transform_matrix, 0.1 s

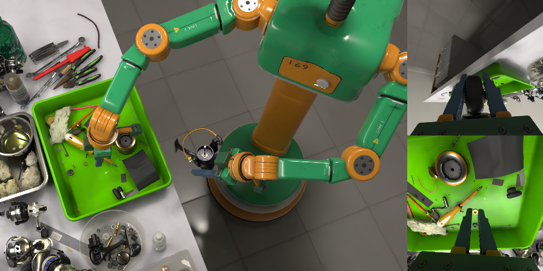R 430 -413 56, 10 -16 -98, 82 57 -1, 12. L 346 -162 82, -2 -67 -74, 100 -3 0, 32. Camera 765 -56 1261, -39 -10 -92, -39 92 6
right matrix: -0.559 0.823 0.100 0.430 0.807 0.568 -0.164 -0.413 -0.192 -0.011 -0.981 0.056; gripper: 0.012
left matrix: 0.020 1.000 -0.021 0.346 0.744 -0.029 -0.667 -0.162 -0.668 -0.002 -0.745 0.082; gripper: 0.032

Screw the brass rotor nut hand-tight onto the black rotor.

right matrix: -0.574 0.813 0.101 0.430 0.797 0.582 -0.161 -0.410 -0.190 -0.012 -0.982 0.077; gripper: 0.000
left matrix: 0.020 1.000 -0.021 0.346 0.744 -0.029 -0.668 -0.162 -0.668 -0.002 -0.744 0.083; gripper: 0.000
